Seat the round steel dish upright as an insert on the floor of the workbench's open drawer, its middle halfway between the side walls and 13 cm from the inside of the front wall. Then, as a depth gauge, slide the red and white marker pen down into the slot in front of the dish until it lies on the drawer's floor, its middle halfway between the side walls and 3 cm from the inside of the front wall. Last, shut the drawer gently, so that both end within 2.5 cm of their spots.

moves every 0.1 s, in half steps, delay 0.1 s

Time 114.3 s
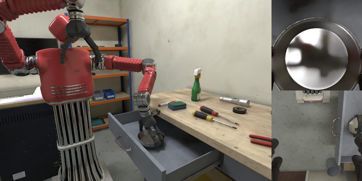C513 R448503403500600500588500548126t518426647i518574647m482574647r482426647e368459396 L522611430520597510548499412126t518577644i518422644m482422644r482578643e525519497

Lt500494502i500509503m500508503r500489504
Lt500501500i500499500m500500501r500500501
L498492501m500501500r500501500
Lt500501499i500501500m500501500
L498488501i500501500m500501500r500499500
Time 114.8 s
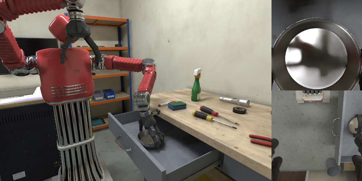C513 R448503403500600500588500548126t518426647i518574647m482574647r482426647e368459396 L522611430521597510548499412126t519579643i518420643m482419642r482581643e525519497

L498468501t500502498i500498498m500498499r500501498
L497442499t500508495i500493495m500493496r500506495
L496418500500498500500t500510494i500491494m500490493r500510493
L494402500501494502500m500493495r500508495
L493402498499484503500m500497498r500504498
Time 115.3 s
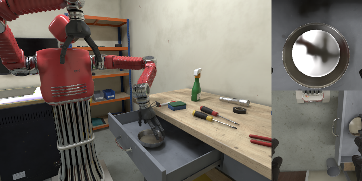C513 R448503403500600500588500548126t518426647i518574647m482574647r482426647e368459396 L522594430520597510550499413126t519588637i518413638m482411637r482588637e526513500

L496416500497472503500
L497420499498464505500e501470502
L497424499498462505500e499470498
L498424501497462503500e500472506
L501424508495462504500e501472515
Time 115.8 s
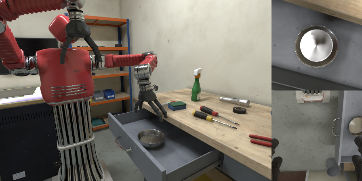C513 R448503403500600500588500548126t518426647i518574647m482574647r482426647e368459396 L521573429513598513574499433126t519589637i518411637m482411637r482590637e527505502

L508428521495462504500e504480526
L517436534495460504500e505484536
L524450546497462503500
L531458554497462503500
L536470561494462502500
